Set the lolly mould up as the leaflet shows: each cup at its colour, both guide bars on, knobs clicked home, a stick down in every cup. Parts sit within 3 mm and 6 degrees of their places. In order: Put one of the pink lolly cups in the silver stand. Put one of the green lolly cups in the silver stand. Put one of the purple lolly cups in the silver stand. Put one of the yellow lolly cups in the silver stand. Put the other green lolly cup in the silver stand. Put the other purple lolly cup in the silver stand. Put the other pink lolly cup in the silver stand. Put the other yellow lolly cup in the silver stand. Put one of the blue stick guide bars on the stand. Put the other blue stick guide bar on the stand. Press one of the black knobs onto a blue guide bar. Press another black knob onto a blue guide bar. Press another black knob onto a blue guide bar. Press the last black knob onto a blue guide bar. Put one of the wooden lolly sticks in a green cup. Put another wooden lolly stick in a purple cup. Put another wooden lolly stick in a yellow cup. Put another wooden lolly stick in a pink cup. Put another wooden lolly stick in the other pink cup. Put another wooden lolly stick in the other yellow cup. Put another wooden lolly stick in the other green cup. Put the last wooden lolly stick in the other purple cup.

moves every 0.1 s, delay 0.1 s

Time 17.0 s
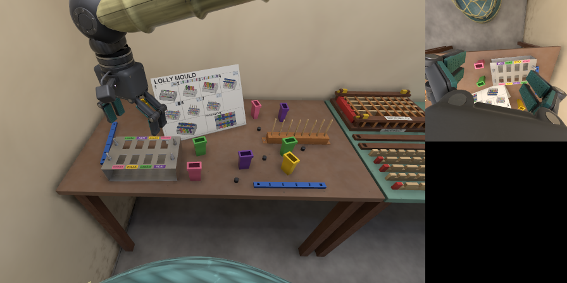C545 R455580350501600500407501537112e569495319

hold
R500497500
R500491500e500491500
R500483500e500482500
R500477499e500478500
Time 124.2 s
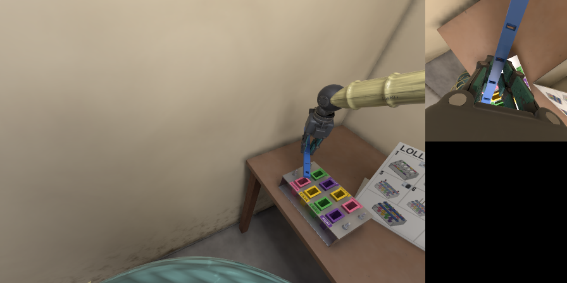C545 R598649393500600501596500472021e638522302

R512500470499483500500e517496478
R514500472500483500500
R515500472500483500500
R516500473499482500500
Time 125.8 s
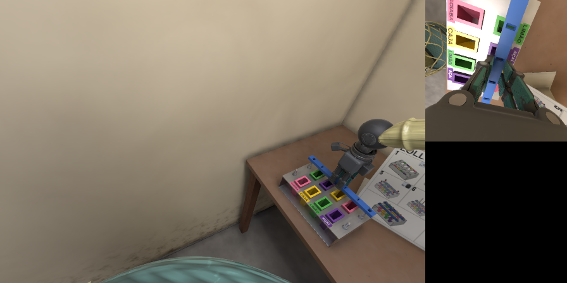C545 R617657360500600500590500544021e661527274

hold
hold
R500501501
R500503502
R500506502
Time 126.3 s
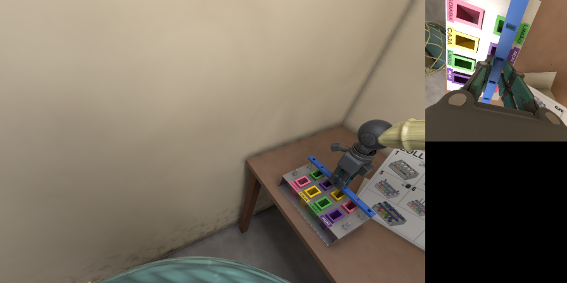C545 R617657360500600500590500544021e661527275

R499509501
R499510500
R499511499
R500512499
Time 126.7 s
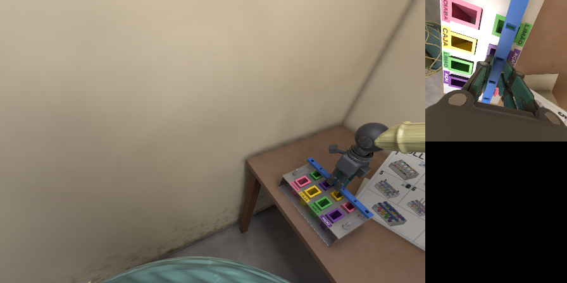C545 R617661361500600500590500544021e661530277

R500511500
R500507500
R499502500
hold
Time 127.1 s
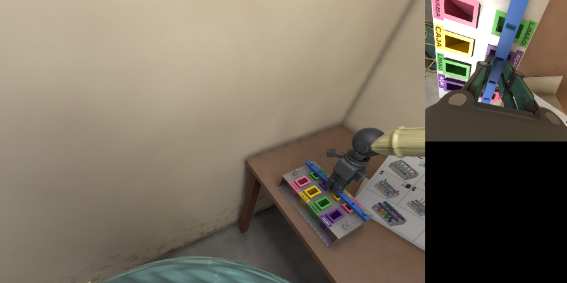C545 R617665361500600499590500544021e661531278

hold
hold
hold
R500501500501500500510
hold
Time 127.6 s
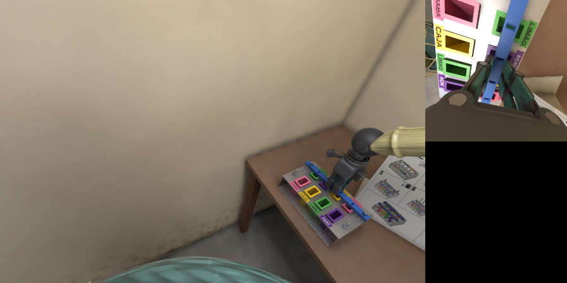C545 R617665361500600500590500544024e661531279

hold
hold
R499494500
R499486500
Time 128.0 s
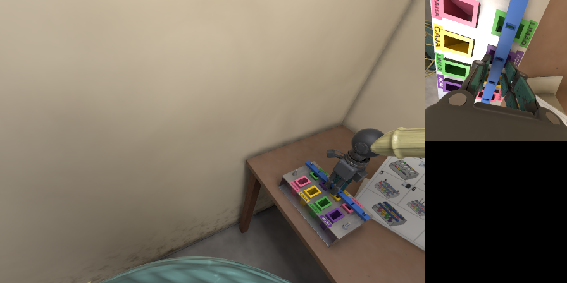C545 R617665361500600500590500544032e661531278

R499477500
R500468500
R500463500
R499464500
